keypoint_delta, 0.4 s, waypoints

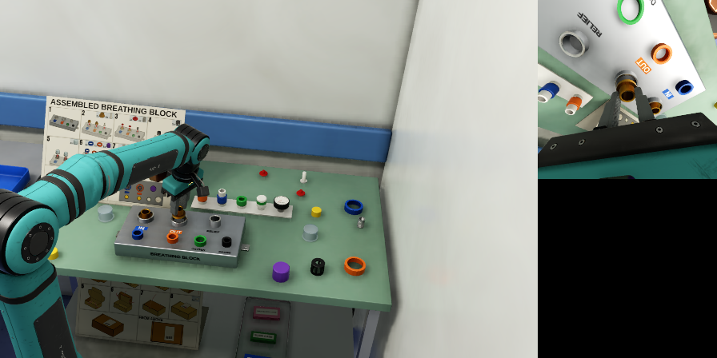R -195 948 1207, -17 98 12, -58 0 -81, 25. Base. Camera 1845, 3 57 82, 100 -5 0

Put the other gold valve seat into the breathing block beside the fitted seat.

R500506500498500497504500505 B500500500
